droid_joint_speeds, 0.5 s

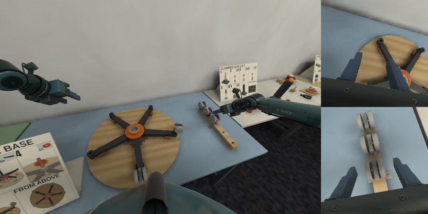R joints 86 64 -106 82 -95 33 8, 597 -395 132, 58 15 -80, 24 -97 0, 72. L joints 95 79 -86 113 73 -67 51, 512 379 307, 61 0 -79, 19 -97 15, 48. Torso joints 425. Base. Camera 114 -3 583, 77 -3 -64, -4 -100 0

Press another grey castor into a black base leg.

[-0.18, -0.14, -0.01, -0.19, 0.05, -0.13, -0.08, 0.43, 0.00, 0.00, 0.00, 0.00, 0.00, 0.00, 0.00, 0.56, 0.000, 0.000, 0.000, 0.000]
